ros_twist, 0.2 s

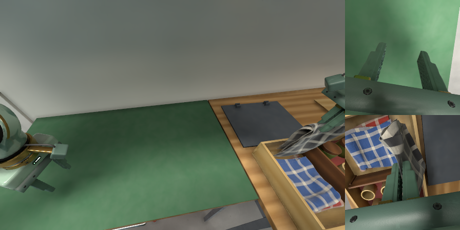R 339 -458 207, 3 0 -100, 100 -3 3, 3. L 369 269 112, 1 1 -100, -93 37 0, 49. Base. Head -10 46. Camera 180 -14 492, 68 -12 -72, -17 -98 0

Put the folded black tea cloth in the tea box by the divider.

right_twist: {linear: {x: -0.003, y: 0.000, z: -0.068}, angular: {x: 0.01, y: 0.04, z: 0.00}}
right_gripper: {position: 0.000}
left_twist: {linear: {x: 0.000, y: 0.000, z: 0.000}, angular: {x: 0.00, y: 0.00, z: 0.00}}
left_gripper: {position: 0.049}
cmd_vel: {linear: {x: 0.000, y: 0.000}, angular: {z: 0.00}}
head: {pan: 0.00, tilt: 0.00}
